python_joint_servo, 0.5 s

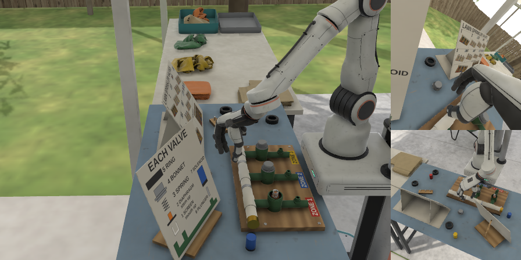R joints -26 1 133 -65 62 99, 474 61 965, -2 0 -100, 54 -84 -1, 44, tips 21 34 177, 33 99 178, 9 100 178, -14 57 94, -31 55 85. Torso joints 541. Base. Camera 561 1189 1723, 2 -86 -51, -100 -2 -1
arm.servo_j([-0.456, 0.012, 2.328, -1.126, 1.086, 1.721])
arm.gripper.move(0.044)
arm.move_thumb(0.021, 0.034, 0.177)
arm.move_index(0.033, 0.099, 0.178)
arm.move_middle(0.009, 0.100, 0.178)
arm.move_ring(-0.014, 0.057, 0.094)
arm.move_little(-0.031, 0.055, 0.085)
torso.move(0.541)
base.move(0.000, 0.000, 0.000)

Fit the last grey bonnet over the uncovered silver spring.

arm.servo_j([-0.254, 0.081, 2.326, -1.252, 0.575, 1.568])
arm.move_little(-0.030, 0.055, 0.084)
